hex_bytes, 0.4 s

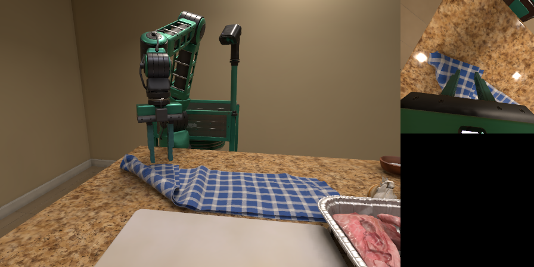R -121 257 703, 0 100 0, 95 0 32, 44. Camera 1207, 0 25 97, 100 0 0

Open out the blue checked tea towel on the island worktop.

80A7FA8E78028077E9A7B
